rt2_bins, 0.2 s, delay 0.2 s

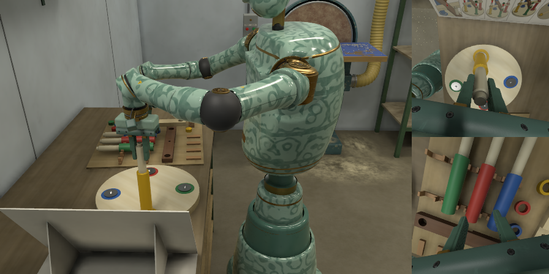R 527 -267 113, 12 11 -99, 50 -87 -4, 47. L 489 254 240, 0 1 -100, 96 -27 -1, 23. Base. Camera 359 1213 769, -5 -89 -45, -100 7 -2

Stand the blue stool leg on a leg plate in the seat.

0 145 115 124 125 132 87 147 128 128 128 128 128 128 255 128 128 128
